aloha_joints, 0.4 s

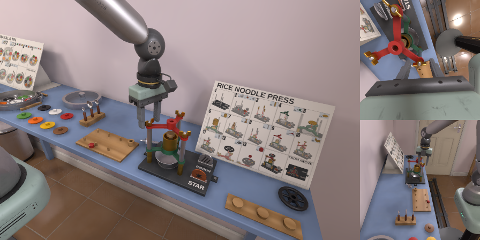R joints 31 12 -8 117 2 51 66, 370 -257 190, 0 0 -100, -96 28 0, 50. Torso joints 518. Base. Camera -41 -518 490, 80 31 -51, 41 -91 9
[0.543, 0.211, -0.134, 2.048, 0.041, 0.885, 1.153, 0.45, 0.518, 0.000, 0.000, 0.000]

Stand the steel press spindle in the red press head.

[0.539, 0.184, -0.137, 2.022, 0.036, 0.937, 1.160, 0.45, 0.518, 0.000, 0.000, 0.000]
